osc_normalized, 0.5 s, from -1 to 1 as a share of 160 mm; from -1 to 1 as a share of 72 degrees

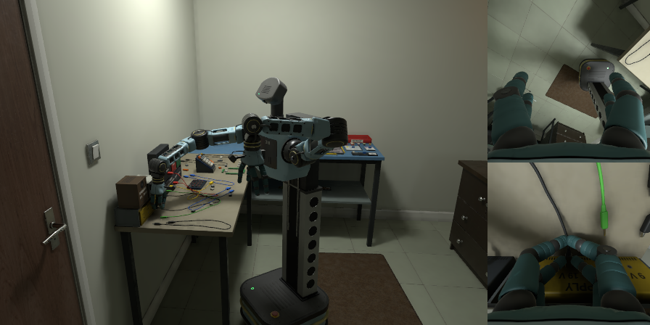R 609 -258 837, 5 -4 -100, 56 83 0, 0, tips 18 -6 129, 19 4 129, -19 10 130, -19 -11 130. L 411 368 1136, 0 0 -100, -1 -100 0, 112, tips 19 66 131, 19 -66 131, -19 -66 131, -19 66 131. Base. Camera 976 1369 1600, -44 -84 -31, -88 47 -1

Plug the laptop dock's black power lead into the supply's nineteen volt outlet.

[-0.011, 0.008, 0.009, 0.000, 0.000, 0.000, 0.71, 0.000, -0.103, 0.038, 0.000, 0.132, 0.057, 0.000, 0.137, 0.063, 0.000, -0.135, 0.061, -0.008, 0.003, 0.001, 0.000, 0.000, 0.000, -1.00, 0.000, 0.000, 0.000, 0.000, 0.000, 0.000, 0.000, 0.000, 0.000, 0.000, 0.000, 0.000, -0.001, 0.000, 0.000]
